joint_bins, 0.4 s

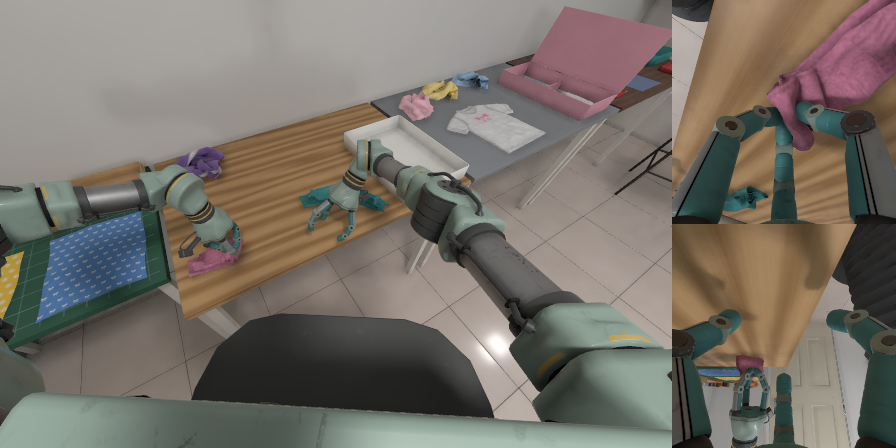R joints 71 -4 -83 26 -101 99 -13, 554 58 837, -34 46 -82, -94 -18 29, 89, tips 0 -53 147, 46 26 146, -46 26 147. L joints 79 57 -105 99 -114 72 121, 472 313 826, 2 -15 -99, -15 98 -15, 8, tips 0 20 146, 7 -4 146, -7 -4 146. Torso joints 397. Base. Head 3 52. Camera 103 6 1425, 62 3 -79, 5 -100 0

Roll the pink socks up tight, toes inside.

128 128 128 128 128 128 128 162 128 128 128 128 128 128 128 128 128 104 151 152 120 182 94 97 13 128 128 128 128 128 128 127 127 129 128 128 128 128 128 128
